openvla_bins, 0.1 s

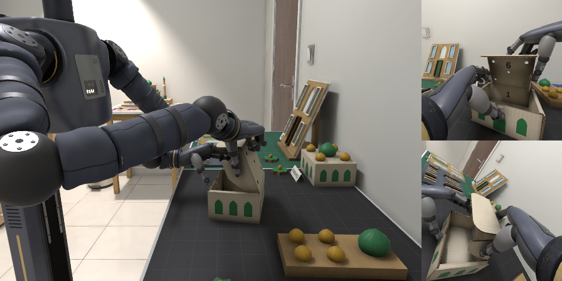R 87 43 759, 26 79 55, 51 -60 62, 83, tips 14 -2 126, 23 98 126, 6 94 125, -10 40 65, -21 39 59. L 39 84 845, 73 60 -33, -68 69 -26, 96, tips 14 8 124, 20 -110 122, 4 -99 125, -13 -101 122, -28 -101 104. Base. Camera 378, -2 -97 -24

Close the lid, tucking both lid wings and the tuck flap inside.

128 128 128 128 129 128 104 128 129 127 128 127 128 128 127 128 128 128 128 128 128 128 128 128 128 128 128 128 222 128 128 128 128 128 128 128 128 128 128 128 128 128 128 128 128 128 128
